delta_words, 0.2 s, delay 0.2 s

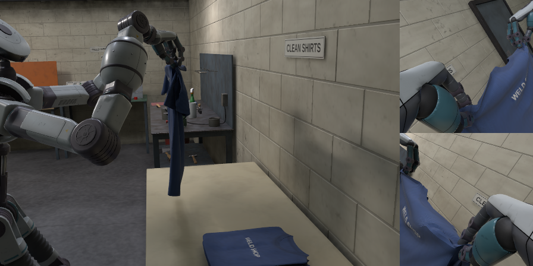R -101 49 1533, 33 87 37, 59 -50 64, 0, tips 20 48 153, 31 66 156, 5 64 154. L -154 43 1912, 40 86 -30, -69 50 52, 0, tips 23 -51 151, 31 -69 156, 6 -63 153. Base. Camera 774, -1 22 98, 100 3 0

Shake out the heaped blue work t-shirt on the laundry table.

R right 1 away 1 tipaway 0t505535484i497475488m502490495 L right 1 away 2t503472487i498526488m501508496 B555513558
